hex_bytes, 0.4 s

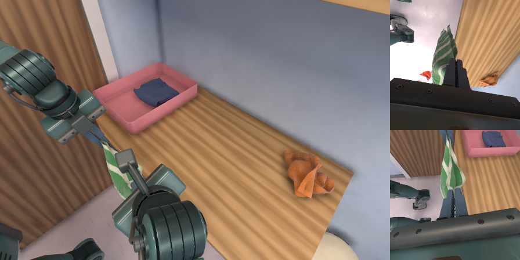R -107 384 212, -42 64 64, 67 -26 70, 4. L -223 392 334, 25 96 12, 67 -26 69, 3. Base. Camera 1475, 1 72 69, 100 -2 0

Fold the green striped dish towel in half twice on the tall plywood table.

69C7B7A638BAA67907F388138687CB95D87484AFFF800800800
